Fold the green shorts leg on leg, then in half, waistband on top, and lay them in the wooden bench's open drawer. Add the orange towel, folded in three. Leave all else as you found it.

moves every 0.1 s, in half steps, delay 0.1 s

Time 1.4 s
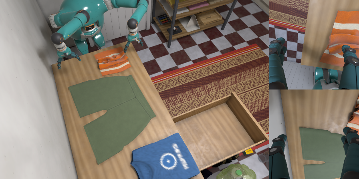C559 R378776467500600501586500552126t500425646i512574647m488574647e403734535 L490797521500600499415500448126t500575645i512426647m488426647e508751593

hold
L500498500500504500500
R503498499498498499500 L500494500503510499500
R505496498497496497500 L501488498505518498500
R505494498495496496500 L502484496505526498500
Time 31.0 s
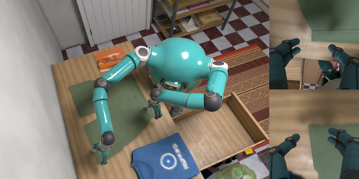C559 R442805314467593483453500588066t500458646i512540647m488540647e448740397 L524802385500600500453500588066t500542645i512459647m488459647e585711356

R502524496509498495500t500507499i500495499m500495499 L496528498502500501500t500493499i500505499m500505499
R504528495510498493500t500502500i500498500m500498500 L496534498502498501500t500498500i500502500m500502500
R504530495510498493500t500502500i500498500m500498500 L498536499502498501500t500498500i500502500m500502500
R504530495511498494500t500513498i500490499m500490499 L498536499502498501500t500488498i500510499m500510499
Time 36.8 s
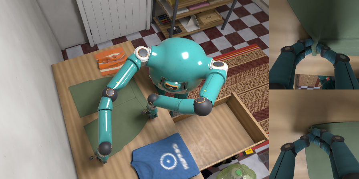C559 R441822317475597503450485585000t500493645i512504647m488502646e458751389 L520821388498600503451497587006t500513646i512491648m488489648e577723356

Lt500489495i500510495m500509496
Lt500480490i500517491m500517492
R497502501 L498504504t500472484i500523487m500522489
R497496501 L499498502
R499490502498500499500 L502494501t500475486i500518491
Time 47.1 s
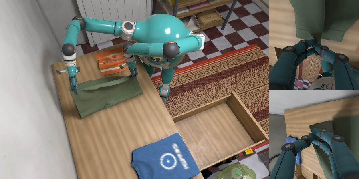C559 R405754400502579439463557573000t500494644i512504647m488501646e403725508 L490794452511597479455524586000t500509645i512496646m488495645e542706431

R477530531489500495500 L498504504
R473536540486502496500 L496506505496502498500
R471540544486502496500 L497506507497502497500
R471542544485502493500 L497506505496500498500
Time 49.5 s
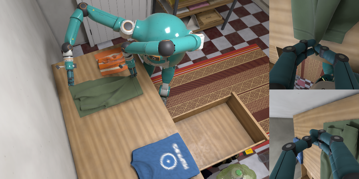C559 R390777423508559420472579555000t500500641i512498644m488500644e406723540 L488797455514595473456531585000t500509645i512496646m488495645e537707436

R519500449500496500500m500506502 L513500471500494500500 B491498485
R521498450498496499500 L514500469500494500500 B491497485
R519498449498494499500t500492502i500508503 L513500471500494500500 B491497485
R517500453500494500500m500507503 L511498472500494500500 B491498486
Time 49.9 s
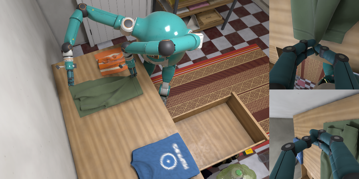C559 R390777423507559419472579555000t500499640i512498644m488499644e404726541 L488797455514595473456530585000t500509645i512496646m488495645e537707436

R516500457499496502500 L510500474498496499500e513494491 B492498487
R515498463499496502500t500492503i500509504 L511500476498496499500e509494495 B493498489
R511500472500496500500m500508504 L506500483500496500500 B494499491
R507502479 L503500488 B496499494
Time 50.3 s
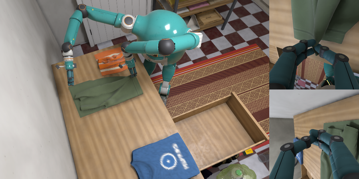C559 R390776423507559419472579555000t500498640i512498644m488499644e403728542 L488797455514595472457531585000t500509645i512496646m488495645e537706438

R506500487 L503500493 B498499496
R501500494 L502500496
hold
R500500500i500510504
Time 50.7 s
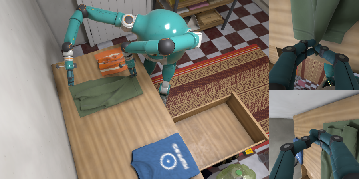C559 R389777424507559419472579555000t500498640i512498644m488505647e403729542 L488797455514595473457531585000t500509645i512496646m488495645e537706438

Rt500493502m500500499
Rm500498499
hold
Rt500493503m500498499
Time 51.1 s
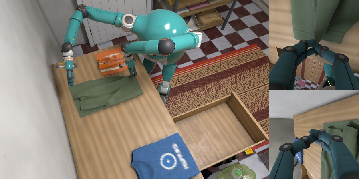C559 R390777424507559419472579555000t500496639i512498644m488506647e403729542 L488797455514595473457531585000t500509645i512496646m488495645e537706438

Rm500498499
Rt500492502i500503501m500500501
Rt500494503i500501501m500501501
Ri500499500
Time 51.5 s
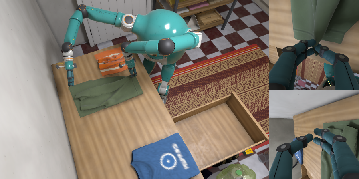C559 R390777424507559419472579555002t500487643i512508648m488505647e403729542 L488797455514595472457531585000t500509645i512496646m488495645e537706438

Rm500499500
Rt500501500
Rt500502500i500498499
hold
Rt500502500
Rt500502501
Rt500503501i500499500
Rt500503501
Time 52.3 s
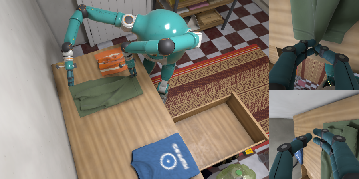C559 R389777424507559419472579555001t500487645i512505647m488504647e403729542 L488797455514595472457531585000t500509645i512496646m488495645e537706438

Rt500505500
Rt500505500
Rt500506497i500495497m500495497
Rt500515492i500487494m500488494
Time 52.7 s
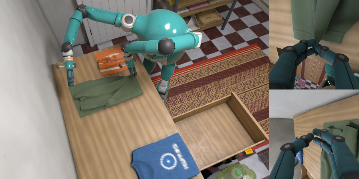C559 R389777424507559419472579555000t500492646i512505647m488504647e403729542 L488797455514595472457531585000t500509645i512496646m488495645e537706438

Rt500521487i500482490m500482490
Rt500522486i500482490m500482490
R503502499502500501500t500519488i500485491m500485491
R506506496507500503500t500505495i500498497m500498497
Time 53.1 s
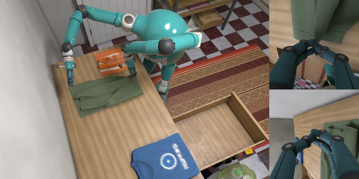C559 R389777424507559419472579555000t500497643i512500645m488500645e403729542 L488797455514595473457531585000t500509645i512496646m488495645e537706438

R510510492515502505500t500485501i500515501m500518501
R514516489524502509500t500473503i500522502m500525502
R515520487530502512500t500477503m500521502
R514522484532504512500t500485502i500518502m500516502
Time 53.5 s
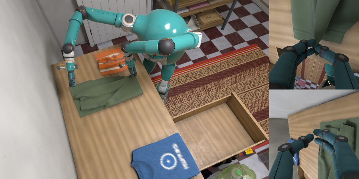C559 R392779422504568426469571564009t500485644i512511645m488513645e403729538 L488797455514595472457531585000t500509645i512496646m488495645e537706438

R514522484531504514500m500508500
R513520486531504514500m500505500
R512520488532504512500
R512522488532504512500i500500499
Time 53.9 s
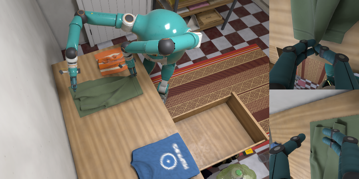C559 R394784420494583444465550579040t500471645i512528647m488528647e403729527 L488797455514595472457531585000t500509645i512496646m488495645e537706438

R512522488532502512500
R509520489532502512500
R508520493531504514500m500499500
R508520493531504514500
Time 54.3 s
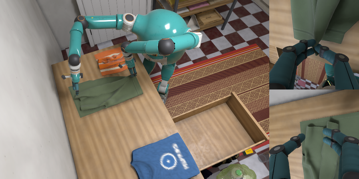C559 R396789418485593466463526589041t500471646i512528646m488529647e405729512 L488797455514595472457531585000t500509645i512496646m488495645e537706438

R505520494532504512500
R504522495532504512500
R502526496532504512500
R500530496533504511500
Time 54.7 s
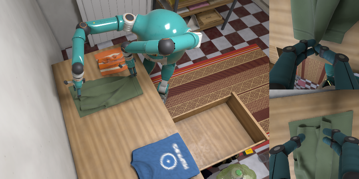C559 R397794417475596490464501593040t500471646i512528646m488528647e410730498 L488797455514595472457531585000t500509645i512496646m488495645e537706438

R498532495533504511500
R495532497533504511500
R492530498533504511500
R489530499533504511500
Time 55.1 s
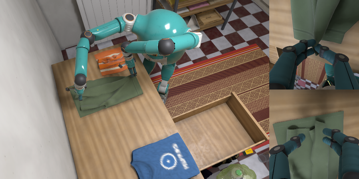C559 R396801417467593515468475591040t500471646i512528646m488528647e419735482 L488797455514595472457531585000t500509645i512496646m488495645e537706438

R488526501530504512500
R488520501523504508500
R491514505515502507500
R496506505507502503500
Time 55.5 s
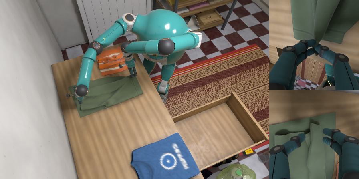C559 R393806417462586535473453584040t500471646i512528646m488528647e432744469 L488797455514595472457531585000t500509645i512496646m488495645e537706438

R497500501
hold
hold
R500506500
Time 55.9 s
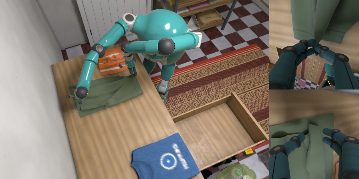C559 R393807418461584539474450583040t500471646i512528646m488528647e435746467 L488797455514595472457531585000t500509645i512496646m488495645e537706438

R498512499
R497520501
R497526503499498502500
R496526505
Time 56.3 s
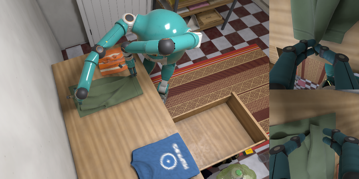C559 R393810418461584538474450583040t500471646i512528646m488528647e435747466 L488797455514595473457531585000t500509645i512496646m488495645e537706438

R495524506
R492522512
R491518516
R491512520
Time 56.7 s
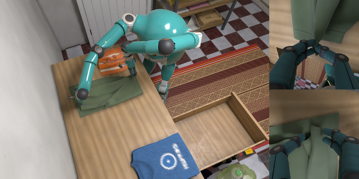C559 R391816420460584538474450583040t500471646i512528646m488528647e433749468 L488797455514595473457531585000t500509645i512496646m488495645e537706438

R492506523
R494502522
R495500515
R498500508
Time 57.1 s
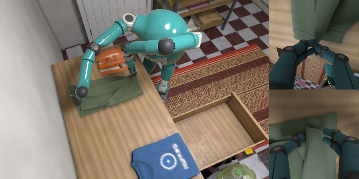C559 R390817425460584538474450583040t500471646i512528646m488528647e427747473 L488797455514595473457531585000t500509645i512496646m488495645e537706438

hold
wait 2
Rt500504500i500497500m500496500
Rt500505500i500496500m500495500
Rt500505500i500496500m500495500
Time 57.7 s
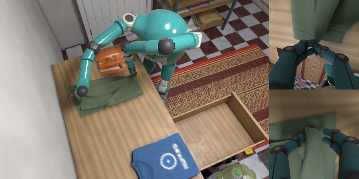C559 R389817425460584538474450583037t500472646i512526646m488526647e426747474 L488797455514595473457531585000t500509645i512496646m488495645e537706438

Rt500505500i500496500m500495500
Rt500505500i500496500m500495500
Rt500505500i500496500m500495500
Rt500505500i500496500m500495500
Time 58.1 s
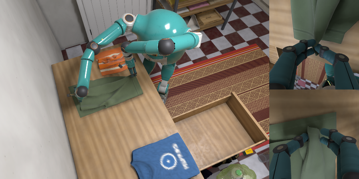C559 R389817425460584538474450583025t500479645i512522646m488520647e426747474 L488797455514595472457531585000t500509645i512496646m488495645e537706438

Rt500505500i500496500m500495500
Rt500505500i500496500m500495500
Rt500505500i500496500m500495500
Rt500505500i500496500m500495500
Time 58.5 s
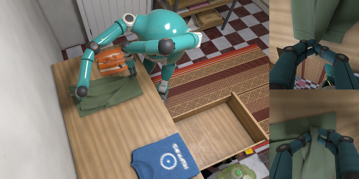C559 R389817425460584538474450583014t500484646i512517646m488514647e426747474 L488797455514595472457531585000t500509645i512496646m488495645e537706438

Rt500505500i500496500m500495500
Rt500505500i500496500m500495500
Rt500505500i500496500m500495500
Rt500505500i500496500m500494500
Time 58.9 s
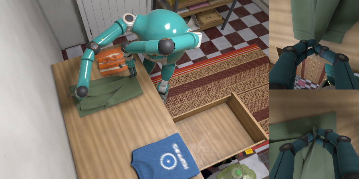C559 R390817425460584538474450583004t500490646i512513646m488509647e426747474 L488797455514595472457531585000t500509645i512496646m488495645e537706438

R498500499t500505500i500496501m500494500
Rt500506499i500495500m500493499
Rt500505499i500494500m500493499
Rt500502499i500493499m500496498
Ri500492499
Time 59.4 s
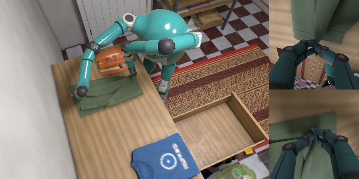C559 R389817425460584538474450583000t500492647i512510648m488507649e426747474 L488797455514595472457531585000t500509645i512496646m488495645e537706438

Ri500491499
Rt500509496i500494497m500492497
Rt500519491i500487493m500484493
Rt500528484i500481488m500477488
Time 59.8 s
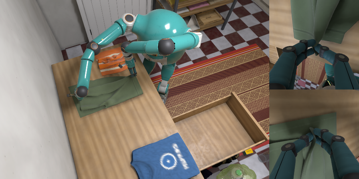C559 R389817425460584538474450583000t500491647i512506648m488507648e426747474 L488797455514595472457531585000t500509645i512496646m488495645e537706438

Rt500530482i500479488m500476487
hold
Rt500528483
R499500502
R501502503502500501500
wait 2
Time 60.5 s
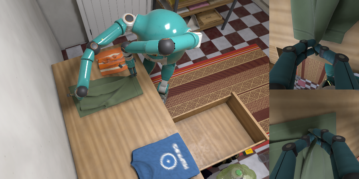C559 R389817426460583538474450583000t500493646i512505647m488506648e426747474 L488797455514595472457531585000t500509645i512496646m488495645e537706438

hold
R499500502
hold
R499500502501500498500
hold
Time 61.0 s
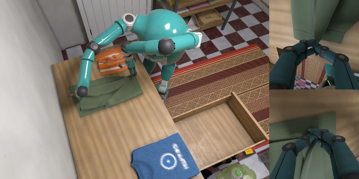C559 R389817426460583539474449582000t500493646i512505647m488506648e426747474 L488797455514595472457531585000t500509645i512496646m488495645e537706438

R500502500
hold
R499502502
hold
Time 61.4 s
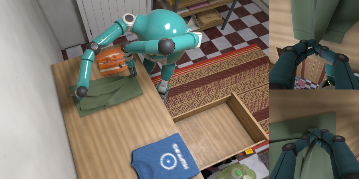C559 R389817426461583539474449582000t500493646i512505647m488506648e426747474 L488797455514595473457531585000t500509645i512496646m488495645e537706438

hold
hold
R501488498494500499500
R503474497487498499500 L501498498
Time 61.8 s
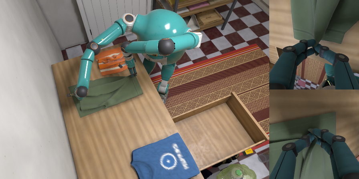C559 R389817426461584539474450582000t500493646i512505647m488506648e426747474 L488797455514595473457531585000t500509645i512496646m488495645e537706438

R506458496484496497500e472452531 L503496499497500501500
R508450493479496497500 L503496499497500503500
R510446487478496496500 L503496499497500503500
R511446485478496496500 L502496496497500501500
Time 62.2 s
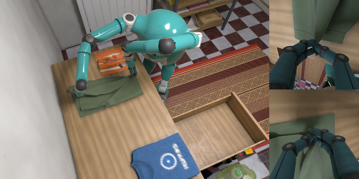C559 R391808424461589525471462588000t500493646i512505647m488506648e420738481 L488797454513595471457532584000t500509645i512496646m488495645e537705438

R512446483478496496500 L502496496497502501500
R512448483478496496500 L502496496497502501500
R513450482478496496500 L503496497497500501500
R513450482479496497500 L503496497497500501500
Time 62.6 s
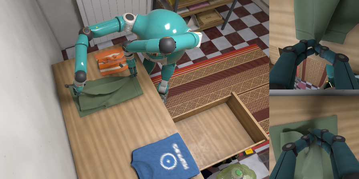C559 R393796420463593508467479592000t500493646i512505647m488506648e416731488 L489796454512594469457533584000t500509645i512496646m488495645e538704438

R514450480480496495500 L503496497497500501500
R514452480478496494500 L503496495496500500500
R516454479477496494500 L503496495496500500500
R514454478477496494500 L502496496496502500500
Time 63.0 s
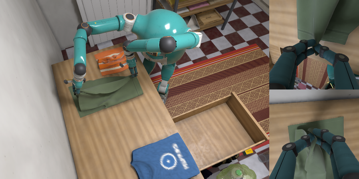C559 R397785415466594492464495593000t500493646i512505647m488506648e413726494 L490795453511594466457535583000t500509645i512496646m488495645e539703439

R515456476477496494500 L503496497496502500500
R519456473477496494500 L503496497496500500500
R520456472477496494500 L503496495496500500500
R520458472478496494500 L503496495
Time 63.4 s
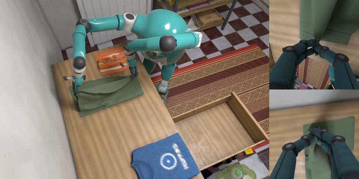C559 R401775409471592474462514591000t500494646i512505647m488505648e412723499 L490794452511592463457538582000t500509645i512496646m488495645e539702440

R518460471478496494500 L503496497497502501500
R519460469479496493500 L503496497496502500500
R520462470479498493500 L503496495496500500500
R521462468480498495500 L503496495496500500500
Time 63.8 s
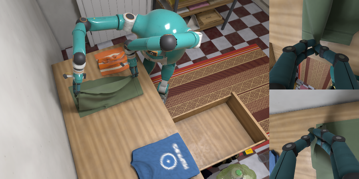C559 R405766402476588459460530587000t500494646i512505647m488505648e411722500 L491793451510591461458540582000t500509645i512496646m488495645e539701440

R519462467480496495500e505486498 L504496495
R519462467480496495500e503492497 L504496495497500501500
R516470474485498495500e503498495 L503496497497500501500
R513480482488498497500 L501498498
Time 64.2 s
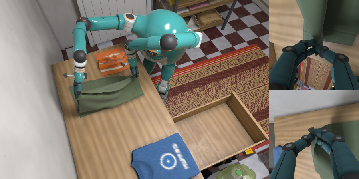C559 R410758395481582446460544580000t500494646i512505647m488505648e412720500 L491792449510590459458541581000t500509645i512496646m488495645e540700440

R507492490 L501500498498500499500
R502494496
hold
hold
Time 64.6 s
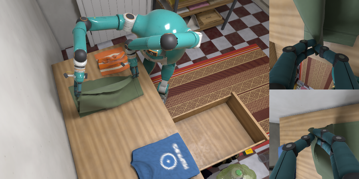C559 R411756393482580443460547579000t500494646i512505647m488505648e412720500 L492792449510590458458542580000t500509645i512496646m488495645e540700441

hold
hold
hold
hold
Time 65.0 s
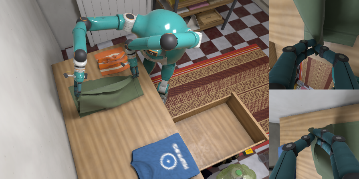C559 R411756393482580443460547579000t500494646i512505647m488505648e412720500 L492792449510590458458542580000t500509645i512496646m488495645e540700441

hold
hold
hold
hold
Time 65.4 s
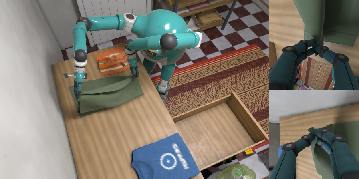C559 R411756393482580443460547579000t500494646i512505647m488505648e412720500 L492792449510590458458542580000t500509645i512496646m488495645e540700441

hold
hold
hold
hold
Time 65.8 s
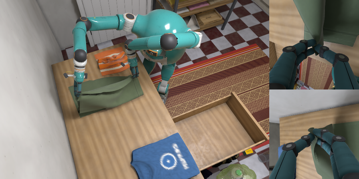C559 R411756393482580443460547579000t500494646i512505647m488505648e412720500 L492792449510590458458542580000t500509645i512496646m488495645e540700441

hold
R498508499497500497500 L499502502496502498500
R494520499494500495500 L497506505492502498500
R490534502491498491500 L497508507487502499500
R488542501489498491500 L496510509486504498500
